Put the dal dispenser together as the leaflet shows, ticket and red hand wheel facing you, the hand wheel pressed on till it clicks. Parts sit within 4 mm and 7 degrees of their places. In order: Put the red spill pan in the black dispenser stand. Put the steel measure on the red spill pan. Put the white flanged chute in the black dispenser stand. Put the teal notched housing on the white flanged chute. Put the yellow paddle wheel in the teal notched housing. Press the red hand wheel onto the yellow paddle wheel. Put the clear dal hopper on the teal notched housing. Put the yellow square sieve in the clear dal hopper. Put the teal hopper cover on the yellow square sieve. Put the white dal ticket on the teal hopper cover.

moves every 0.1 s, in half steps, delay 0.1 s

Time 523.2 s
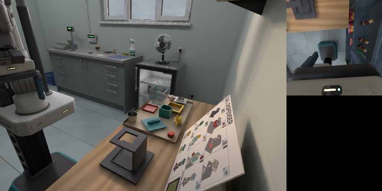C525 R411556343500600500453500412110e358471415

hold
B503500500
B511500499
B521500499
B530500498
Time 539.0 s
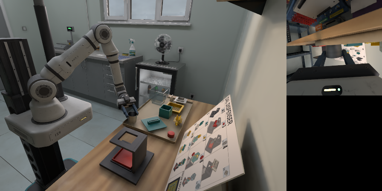C525 R489614427542530414590501544054e443507461

R524424503498502500500
R531424479500520500500
R530436449502540500500
R514464425500558500500
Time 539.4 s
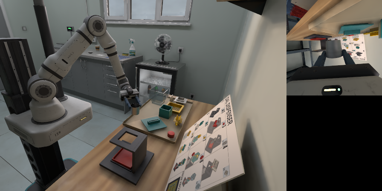C525 R494599426537530412592501539054e438498454

R492492411498564500500
R477516397498546500500
R471526384498526500500
R471532378
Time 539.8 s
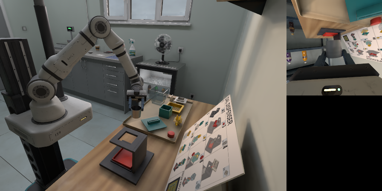C525 R493596407499531405600501499054e447500443

R477534381500502500500
R484534388
R493530401
R498522425
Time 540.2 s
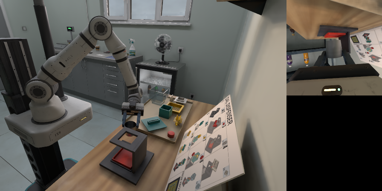C525 R488603381494530405600501494054e452501429

R500514450
R499508476
hold
hold
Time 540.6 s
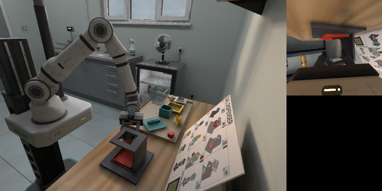C525 R488607369494530405600501494054e455503421

hold
R500500484
R499504470
R498506462
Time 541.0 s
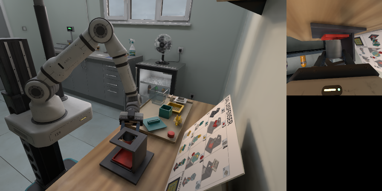C525 R488607368495530405600501494054e455503421

R498508464
R499512470
R498516478
R500518486
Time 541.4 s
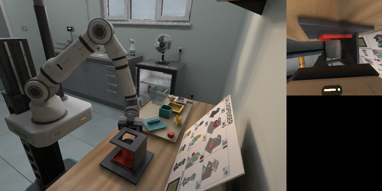C525 R487609360494530405600501494054e457505415

R499516492
hold
R500502500
hold
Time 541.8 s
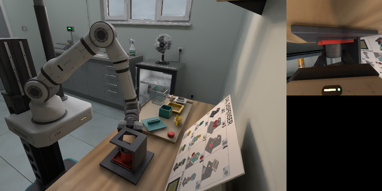C525 R487612358495530405600501495054e459507414

hold
R500500500502500500510
hold
hold
hold
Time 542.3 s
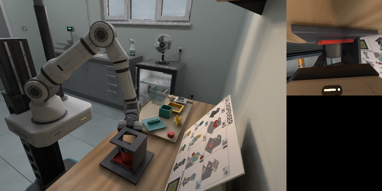C525 R487612358495531405600501494056e459507414

R500500500
hold
R501496508
R502488522
R502480540
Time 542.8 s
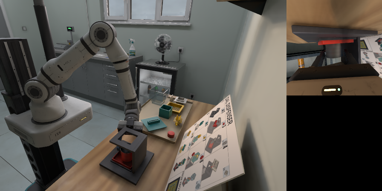C525 R487612358495531405600501495064e458507414

R502474557
R503470567
R506464571
R511456582
